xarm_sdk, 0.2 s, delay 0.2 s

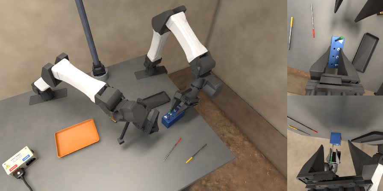R 445 168 63, -10 77 -63, -90 -34 -28, 75. L 425 284 83, 16 -45 -88, -94 -34 1, 28. Camera 787 48 700, -62 17 -77, 30 95 -3
right.set_servo_cartesian([444.8, 168.3, 62.6, -156.3, 46.7, -51.8])
right.set_gripper_position(850)
left.set_servo_cartesian([425.1, 283.6, 82.8, 179.5, -28.7, -69.9])
left.set_gripper_position(315)

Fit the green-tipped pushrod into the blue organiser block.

right.set_servo_cartesian([444.8, 168.1, 62.5, -156.3, 46.6, -51.8])
left.set_servo_cartesian([432.3, 260.9, 73.9, 180.2, -29.2, -70.5])
left.set_gripper_position(270)
